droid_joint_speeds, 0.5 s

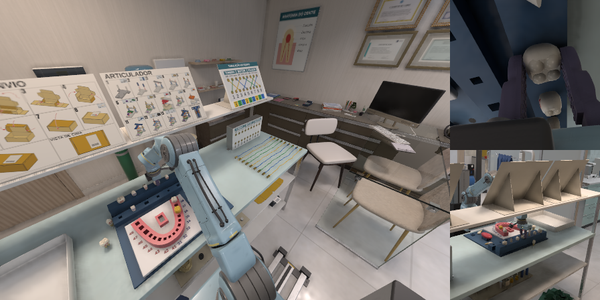R joints 9 51 15 78 -30 53 -93, 700 -5 73, 14 0 -99, 99 0 14, 28. Torso joints 510. Base. Camera 5 124 697, 61 -57 -56, -68 -73 0

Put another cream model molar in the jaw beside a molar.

[0.02, -0.16, 0.00, 0.23, 0.04, -0.35, 0.17, 1.00, 0.000, 0.000, 0.000, 0.000]
